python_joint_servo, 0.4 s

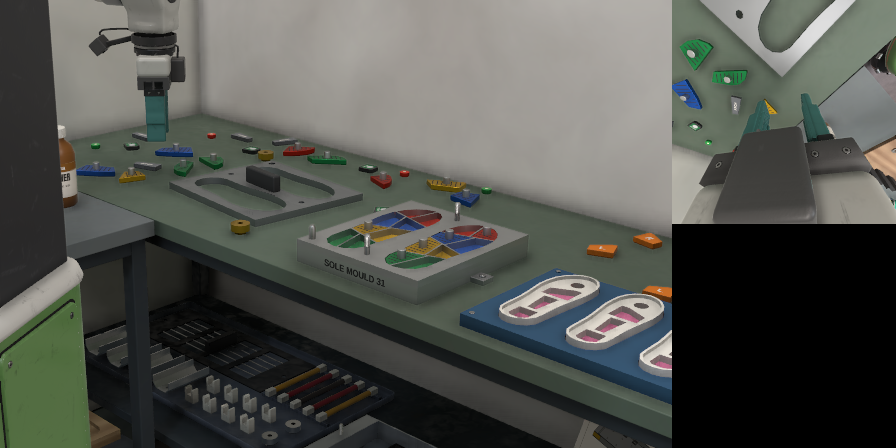R joints -60 75 108 61 -85 -67 65, 836 238 98, 0 0 -100, -94 -34 1, 47. Torso joints 468. Base. Camera -705 -481 531, 91 25 -33, 27 -96 1
arm.servo_j([-1.049, 1.312, 1.893, 1.072, -1.489, -1.173, 1.142])
arm.gripper.move(0.047)
torso.move(0.468)
base.move(0.000, 0.000, 0.000)

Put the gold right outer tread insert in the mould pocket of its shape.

arm.servo_j([-0.937, 1.228, 1.809, 0.669, -1.529, -1.154, 1.360])
